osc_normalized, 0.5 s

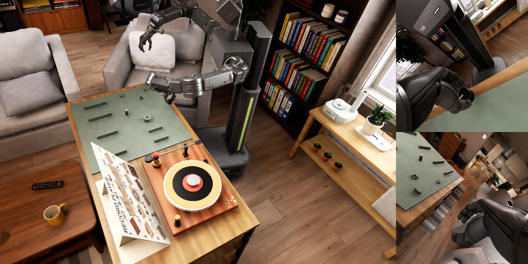R 523 -284 180, 0 0 -100, 94 34 0, 31, tips 13 18 105, 20 61 105, 6 61 106, -8 34 56, -18 32 50. L 420 104 57, 0 0 -100, 88 48 0, 22, tips 12 -21 104, 20 -56 105, 4 -55 106, -8 -36 47, -18 -35 43. Base. Camera 556 1308 1067, -18 -66 -73, -98 20 6

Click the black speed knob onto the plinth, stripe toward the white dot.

[0.000, 0.000, 0.000, 0.000, 0.000, 0.000, 0.24, 0.000, 0.000, 0.000, 0.000, 0.000, 0.000, 0.000, 0.000, 0.000, 0.000, 0.000, 0.000, 0.000, 0.000, 0.000, -0.174, 0.324, 0.104, 0.004, -0.004, 0.361, 0.82, 0.000, 0.000, 0.000, 0.000, 0.000, 0.000, 0.000, 0.000, 0.000, 0.000, 0.000, 0.000, 0.000, 0.000, 0.000, 0.000, 0.000, 0.000]
